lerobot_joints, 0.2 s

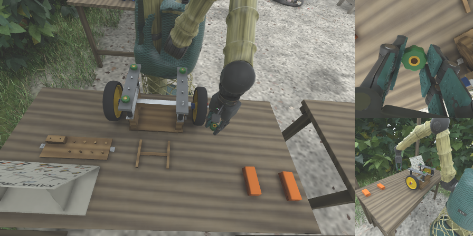R joints 158 6 -70 107 22 -61 -136, 363 -739 250, 1 0 -100, -83 55 -1, 30. Torso joints 441. Base. Camera 278 -1115 768, -9 57 -82, 96 27 8
{"j1.pos": 158.3, "j2.pos": 5.8, "j3.pos": -70.3, "j4.pos": 107.4, "j5.pos": 21.6, "j6.pos": -61.0, "j7.pos": -136.4, "grip.pos": 27, "t1.pos": 440.5, "forward.pos": 0.0, "left.pos": 0.0, "turn_left.pos": 0.0}

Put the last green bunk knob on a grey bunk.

{"j1.pos": 160.2, "j2.pos": 1.8, "j3.pos": -75.6, "j4.pos": 111.7, "j5.pos": 21.2, "j6.pos": -63.1, "j7.pos": -141.5, "grip.pos": 16, "t1.pos": 440.6, "forward.pos": 0.0, "left.pos": 0.0, "turn_left.pos": 0.0}
